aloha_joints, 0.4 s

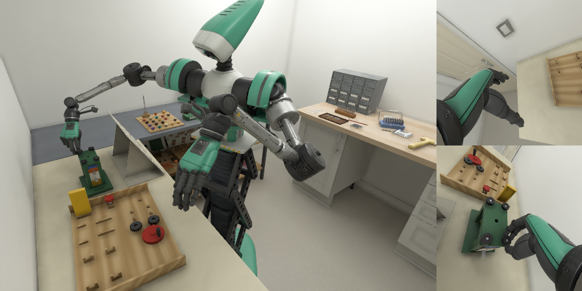R joints 45 90 -66 70 137 -60 -83, 383 -571 1029, 0 -1 -100, 71 70 0, 15, tips 8 33 124, 25 63 125, 6 62 125, -10 43 56, -22 41 51. L joints 52 45 -27 114 47 -101 36, 495 226 1234, 0 0 -100, -100 0 0, 96, tips 15 12 123, 21 -106 124, 4 -106 125, -13 -107 122, -28 -104 102. Torso joints 417. Base. Camera 874 546 1631, -73 -48 -48, -55 83 2
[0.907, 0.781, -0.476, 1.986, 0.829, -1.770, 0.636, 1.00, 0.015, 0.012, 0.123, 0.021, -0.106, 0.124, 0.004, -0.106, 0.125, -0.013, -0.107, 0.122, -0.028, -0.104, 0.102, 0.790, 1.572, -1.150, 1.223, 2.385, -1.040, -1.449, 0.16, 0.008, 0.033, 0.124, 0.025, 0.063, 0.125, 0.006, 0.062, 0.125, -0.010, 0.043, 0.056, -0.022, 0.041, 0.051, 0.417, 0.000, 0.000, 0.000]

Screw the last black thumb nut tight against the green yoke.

[0.906, 0.781, -0.477, 1.984, 0.828, -1.768, 0.635, 1.00, 0.015, 0.012, 0.123, 0.021, -0.106, 0.124, 0.004, -0.106, 0.125, -0.013, -0.107, 0.122, -0.028, -0.104, 0.102, 1.032, 1.275, -1.193, 0.795, 2.168, -1.583, -1.948, 0.25, 0.007, 0.027, 0.124, 0.025, 0.067, 0.125, 0.008, 0.070, 0.126, -0.010, 0.042, 0.057, -0.021, 0.041, 0.051, 0.417, 0.000, 0.000, 0.000]
